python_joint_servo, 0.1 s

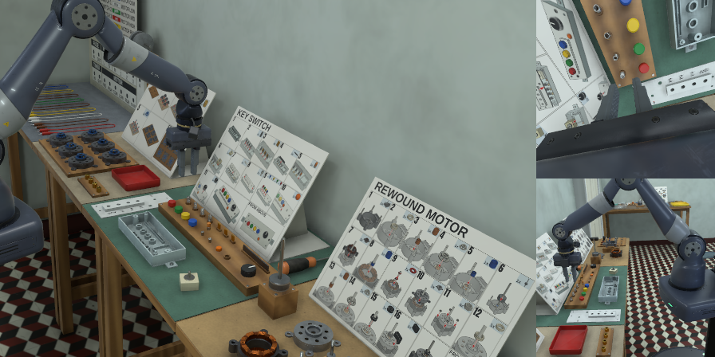R joints 15 45 74 0 61 -89, 557 -136 128, -1 0 -100, -96 29 1, 24. Torso joints 512. Base. Camera -453 -1259 747, 71 59 -38, 66 -75 8
arm.servo_j([0.269, 0.793, 1.293, 0.004, 1.061, -1.546])
arm.gripper.move(0.024)
torso.move(0.512)
base.move(0.000, 0.000, 0.000)

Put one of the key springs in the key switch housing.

arm.servo_j([0.250, 0.854, 1.256, 0.004, 1.029, -1.554])
